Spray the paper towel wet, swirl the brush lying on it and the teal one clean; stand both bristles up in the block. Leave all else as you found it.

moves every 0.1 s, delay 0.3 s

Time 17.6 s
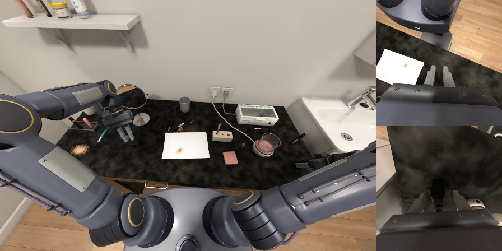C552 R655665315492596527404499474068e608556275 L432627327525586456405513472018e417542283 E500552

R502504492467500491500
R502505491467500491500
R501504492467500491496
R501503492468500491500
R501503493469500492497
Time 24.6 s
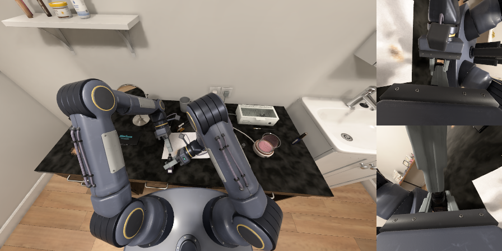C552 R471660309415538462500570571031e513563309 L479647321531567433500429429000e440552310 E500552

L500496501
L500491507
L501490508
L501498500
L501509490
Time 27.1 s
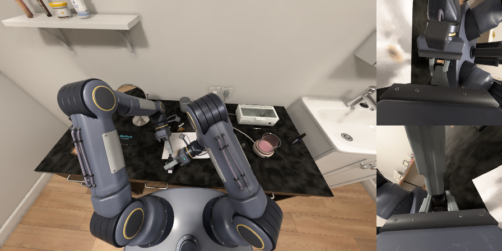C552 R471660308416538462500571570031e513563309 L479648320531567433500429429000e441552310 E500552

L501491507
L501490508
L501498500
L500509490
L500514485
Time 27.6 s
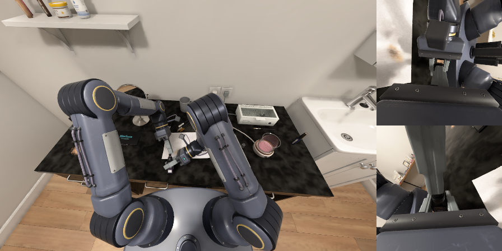C552 R471660309415538463500571571031e513563309 L479647321531567433500429429000e441552310 E500552

L500512487
L501504494
L501497502
L501491507
L501490508
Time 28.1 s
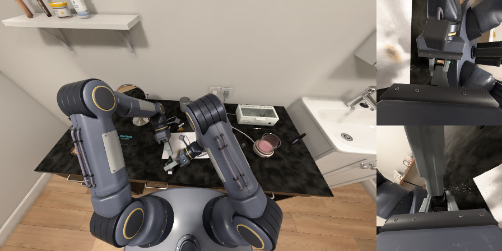C552 R471661308416538462500571570031e513564310 L479649319531567433500430429000e441552310 E500552

L500498500
L500509490
L500514485
L501512487
L501505494
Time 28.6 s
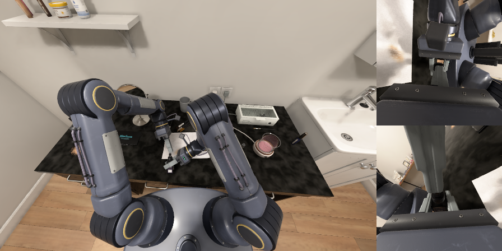C552 R471660309415538463500571571031e513563309 L479647321531567433500429429000e441552310 E500552

L501497502
L501490508
L501486512
L498485513
L495488510
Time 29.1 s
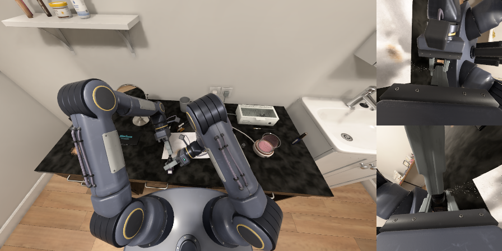C552 R471660309415538463500571571031e513563309 L479648321531567433500429429000e441552310 E500552

L495493505
hold
hold
L501499499
R502499500 L502499499
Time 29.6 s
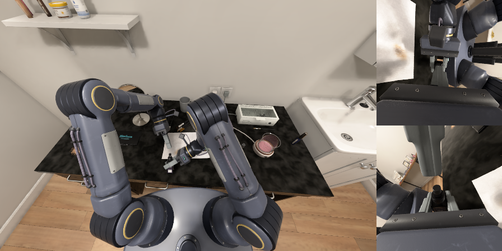C552 R471660309415538463500571571031e514563309 L478643326531567433500429429000e441551309 E500552

R508499502 L509499502
R517499505 L517500505
R526499508 L527500508
R532499510e513504511 L532499510
R531500510 L531501508e513509510
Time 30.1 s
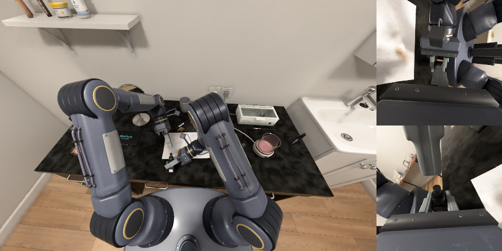C552 R473660310415538463500571571031e514563310 L479642326531567433500429429000e441552310 E500552

R525500507 L526503504
R513499503 L518506498
R505499501 L511508493
L504512487
L501515484
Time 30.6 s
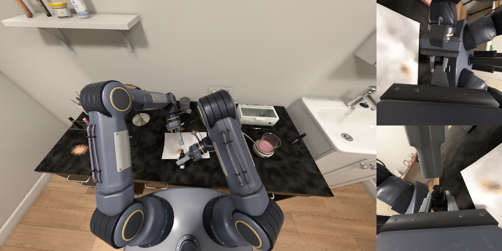C552 R486660314415538463500571571031e521564314 L493643330530567432500429429000e448555314 E500552

L500514485
L500512487
L500505493
L500497501
L500492506
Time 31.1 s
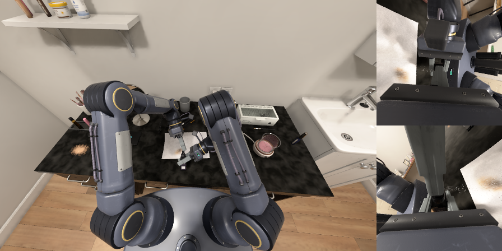C552 R488661314416538462500571570031e521565315 L496649326531567433500429429000e449556315 E500552

L501491508
L501499500
L500509489
L500513485
L499512487
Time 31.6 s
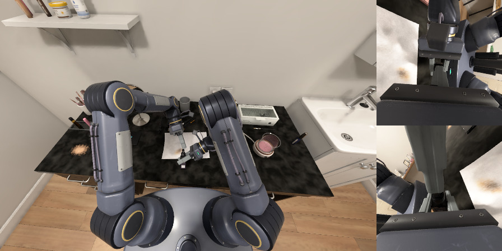C552 R488660315415538463500571571031e521564315 L496646328531567433500429429000e449556315 E500552

L500505494
L500497501
L501492506
L500491507
L500498500
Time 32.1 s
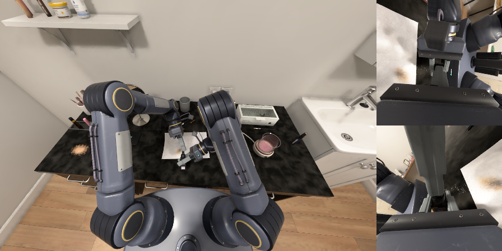C552 R488661313416538462500571570031e521565315 L496649326531567433500430429000e449556315 E500552

L500509490
L500513486
L500512487
L500505493
L501498501
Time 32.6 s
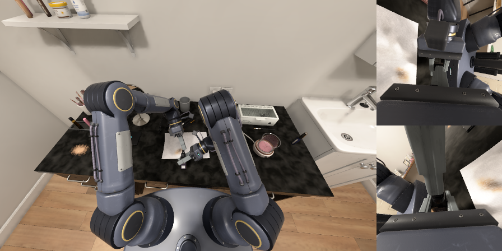C552 R488660314415538462500571571031e521564315 L496648327531567433500429429000e449556315 E500552

L501492506
L501491508
L501499500
L500509490
L500513485
